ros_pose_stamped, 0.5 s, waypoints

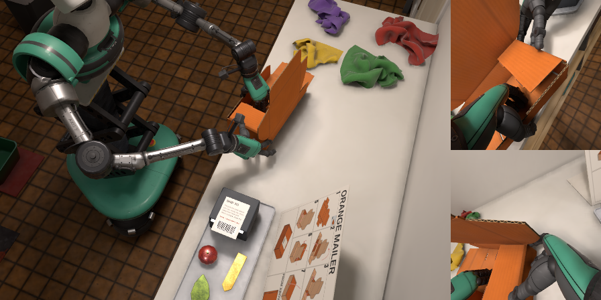R 637 -51 873, -6 87 -50, 90 -17 -40, 96, tips 16 -12 123, 20 103 125, 4 132 119, -12 59 125, -18 34 83. L 570 92 825, -22 11 -97, -86 44 24, 44, tips 15 -19 125, 20 -81 125, 4 -76 125, -12 -71 121, -27 -73 109. Base. Camera 819 -864 2073, -18 51 -84, 94 34 0
right_pose: {position: {x: 0.6369, y: -0.0514, z: 0.8734}, orientation: {x: -0.724, y: -0.473, z: -0.246, w: 0.437}}
right_gripper: {position: 0.0960}
right_thumb: {thumb_x: 0.0156, thumb_y: -0.0123, thumb_z: 0.1229}
right_index: {index_x: 0.0204, index_y: 0.1027, index_z: 0.1252}
right_middle: {middle_x: 0.0041, middle_y: 0.1322, middle_z: 0.1186}
right_ring: {ring_x: -0.0125, ring_y: 0.0589, ring_z: 0.1247}
right_little: {little_x: -0.0177, little_y: 0.0340, little_z: 0.0832}
left_pose: {position: {x: 0.5698, y: 0.0920, z: 0.8252}, orientation: {x: 0.517, y: -0.847, z: -0.103, w: 0.065}}
left_gripper: {position: 0.0441}
left_thumb: {thumb_x: 0.0154, thumb_y: -0.0194, thumb_z: 0.1248}
left_index: {index_x: 0.0204, index_y: -0.0812, index_z: 0.1250}
left_middle: {middle_x: 0.0041, middle_y: -0.0758, middle_z: 0.1253}
left_ring: {ring_x: -0.0124, ring_y: -0.0709, ring_z: 0.1213}
left_little: {little_x: -0.0273, little_y: -0.0729, little_z: 0.1091}
base: {forward: 0.0000, left: 0.0000, turn_left: 0.000}

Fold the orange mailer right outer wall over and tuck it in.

right_pose: {position: {x: 0.6354, y: -0.0464, z: 0.8597}, orientation: {x: -0.725, y: -0.491, z: -0.253, w: 0.411}}
right_thumb: {thumb_x: 0.0156, thumb_y: -0.0127, thumb_z: 0.1236}
right_index: {index_x: 0.0196, index_y: 0.0989, index_z: 0.1265}
right_middle: {middle_x: 0.0042, middle_y: 0.1321, middle_z: 0.1187}
right_ring: {ring_x: -0.0131, ring_y: 0.0651, ring_z: 0.1266}
right_little: {little_x: -0.0180, little_y: 0.0344, little_z: 0.0835}
left_pose: {position: {x: 0.5633, y: 0.0963, z: 0.8069}, orientation: {x: 0.513, y: -0.845, z: -0.130, w: 0.078}}
left_gripper: {position: 0.0405}
left_thumb: {thumb_x: 0.0154, thumb_y: -0.0204, thumb_z: 0.1249}
left_index: {index_x: 0.0212, index_y: -0.0760, index_z: 0.1257}
left_middle: {middle_x: 0.0042, middle_y: -0.0759, middle_z: 0.1253}
left_ring: {ring_x: -0.0124, ring_y: -0.0708, ring_z: 0.1213}
left_little: {little_x: -0.0270, little_y: -0.0726, little_z: 0.1094}
base: {forward: -0.0001, left: 0.0001, turn_left: 0.000}
